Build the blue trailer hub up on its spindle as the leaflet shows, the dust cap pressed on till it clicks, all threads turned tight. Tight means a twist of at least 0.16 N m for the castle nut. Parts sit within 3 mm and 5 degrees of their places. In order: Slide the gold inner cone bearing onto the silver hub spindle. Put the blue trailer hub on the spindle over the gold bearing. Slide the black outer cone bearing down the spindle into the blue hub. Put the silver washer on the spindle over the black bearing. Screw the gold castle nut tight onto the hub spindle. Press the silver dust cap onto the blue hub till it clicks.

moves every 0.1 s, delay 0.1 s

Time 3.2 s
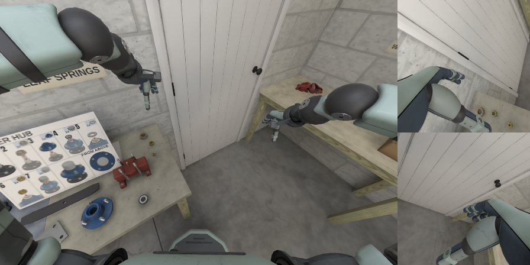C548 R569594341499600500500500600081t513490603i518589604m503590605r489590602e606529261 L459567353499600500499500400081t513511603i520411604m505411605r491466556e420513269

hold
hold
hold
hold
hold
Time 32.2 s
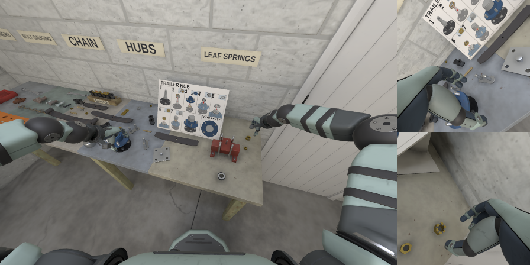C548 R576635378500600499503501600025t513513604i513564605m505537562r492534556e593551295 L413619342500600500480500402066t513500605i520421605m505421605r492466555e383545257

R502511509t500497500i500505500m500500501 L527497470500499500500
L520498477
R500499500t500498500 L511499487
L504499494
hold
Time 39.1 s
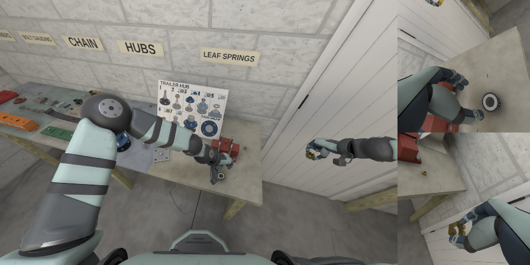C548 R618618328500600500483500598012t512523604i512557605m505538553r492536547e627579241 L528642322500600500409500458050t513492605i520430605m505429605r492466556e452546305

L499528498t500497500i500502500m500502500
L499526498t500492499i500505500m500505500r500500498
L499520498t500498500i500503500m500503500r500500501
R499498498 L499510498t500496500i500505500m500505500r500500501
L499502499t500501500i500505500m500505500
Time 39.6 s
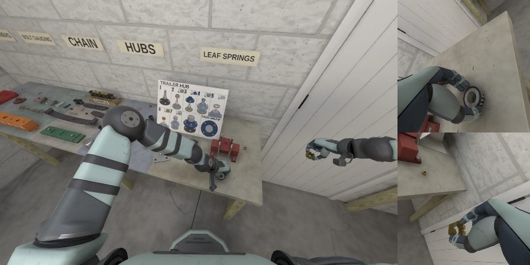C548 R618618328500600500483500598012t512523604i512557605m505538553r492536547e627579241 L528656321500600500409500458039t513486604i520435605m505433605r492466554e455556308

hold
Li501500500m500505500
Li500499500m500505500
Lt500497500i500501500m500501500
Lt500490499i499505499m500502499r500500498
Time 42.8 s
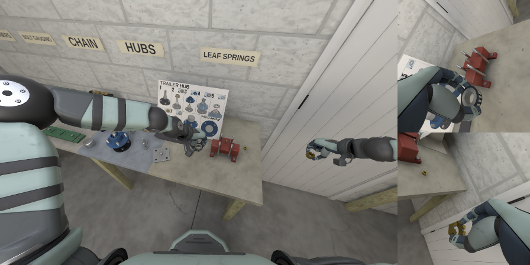C548 R618618328500600500483500598012t512523604i512557605m505538553r492536547e627579241 L501618338500600500423500436032t512484605i520440605m505440605r492464547e428531294

B499513493
B499519490
B498525488
B498530485
B498534483
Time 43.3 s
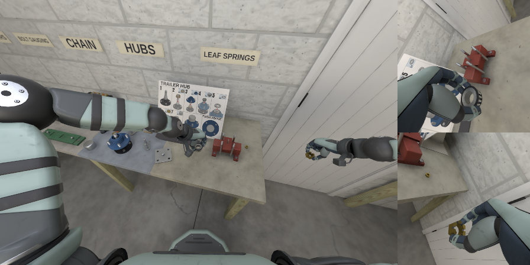C548 R618618328500600500483500598012t512523604i512557605m505538553r492536547e626579241 L500618338500600500423500436032t512484605i520440605m505440605r492464547e427531294

B498539480
B498544478
B498548476
B498552473
B498556471
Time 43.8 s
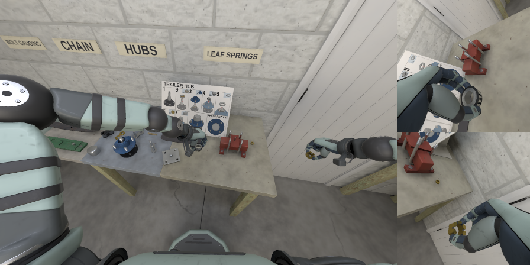C548 R618618328500600500483500598012t512523604i512557605m505538553r492536547e627579241 L500619338500600500423500436032t512484605i520440605m505440605r492464547e427531294

B498560470
B498563469
B497565467
B497568465
B498569465
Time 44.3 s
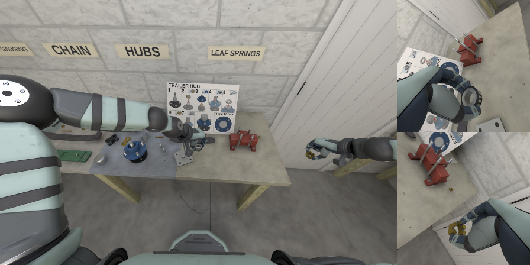C548 R618618328500600500483500598012t512523604i512557605m505538553r492536547e627579241 L500619338500600500423500436032t512484605i520440605m505440605r492464547e427531294

B498572464
Lt503482496m500509497 B498573463
B497574462
B497574462
L499499499 B498574463
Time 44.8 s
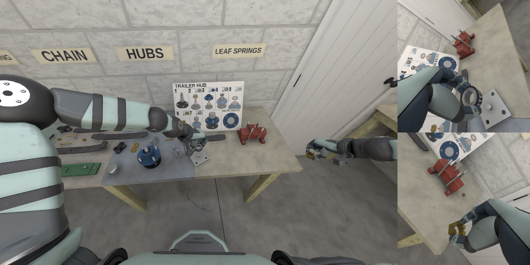C548 R618618328500600500483500598012t512523604i512557605m505538553r492536547e627579241 L500619338500600500423500436032t513484605i520440605m505440605r492464547e428531294

B498574463
B498574463
B497572463
B498570464
B498567466
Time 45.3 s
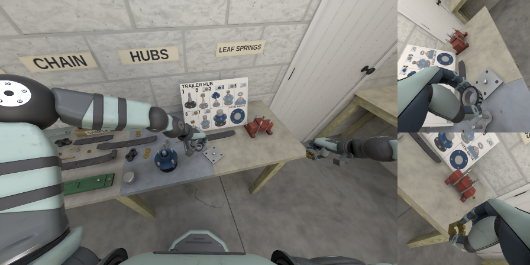C548 R618618328500600500483500598012t512523604i512557605m505538553r492536547e627579241 L501619338500600500423500436032t514484605i520440605m505440605r492464547e428531294

B498566467
B497563468
B497559470
B498556471
Rt502514496 B498553473
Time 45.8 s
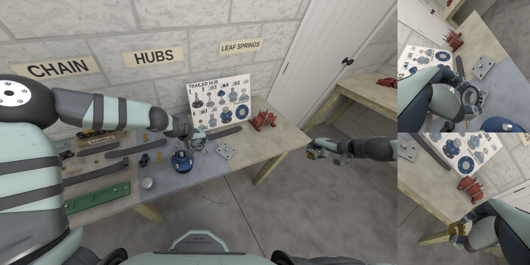C548 R619618328500600500483500598012t512523604i512557605m505538553r492536547e628579241 L501619338500600500423500436032t514484605i520440605m505440605r492464547e429531294

B498549475
B498544478
Lt500482496m500508497 B498540480
B498535482
B498530485
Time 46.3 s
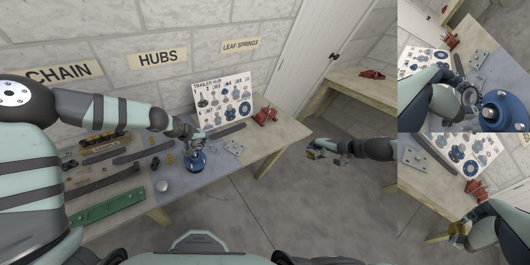C548 R619618328500600500483500598012t512523604i512557605m505538553r492536547e628579241 L501619338500600500423500436032t514484605i520440605m505440605r492464547e429531294

B499524488
B499519490
B499514493
B499508496
hold
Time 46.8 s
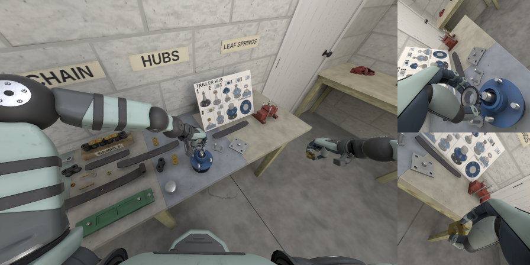C548 R619618328500600500483500598012t512523604i512557605m505538553r492536547e628579241 L501619338500600500423500436032t512484605i520440605m505440605r492464547e429531294

hold
hold
hold
hold
L498500499
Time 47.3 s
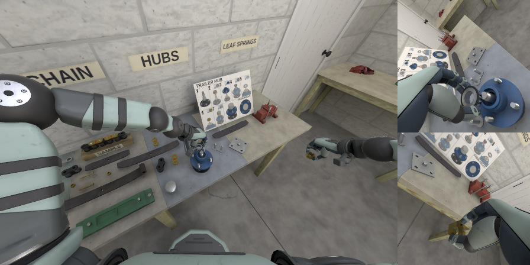C548 R618618328499600500483500598012t512523604i512557605m505538553r492536547e627579241 L501619338500600500423500436032t512484605i520440605m505440605r492464547e428531294

L502507500
L507515501
L508519501
L505518501
L502517500
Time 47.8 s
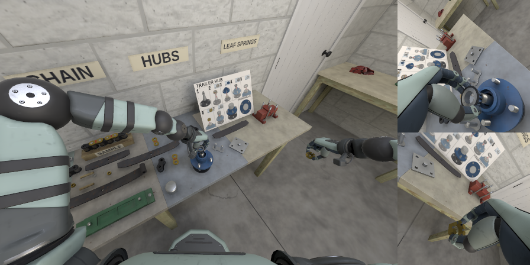C548 R618618328500600500483500598012t512523604i512557605m505538553r492536547e627579241 L503624339500600500423500436032t512484605i520440605m505440605r492464547e431534297

L500516499t502486497i499507499m500506498
L499515499t500495500i500502500m500502500
L498513499t500501500i500499500m500499500
L499508499
L499501498t500501500i500499500
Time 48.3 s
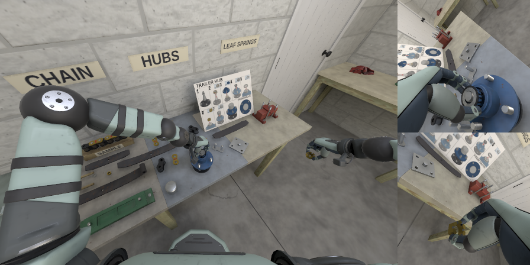C548 R618618328500600500483500598012t512523604i512557605m505538553r492536547e627579241 L504633339500600500423500436034t513485605i521439605m505439605r492464547e433540301

L498488498t500501500m500499500
L498478499t500503500i500497500m500497500
L499475498t500504500i500494500m500494500r500501502
L499477498t500503500i499495500r500502505
L499486499t500501500r500502506
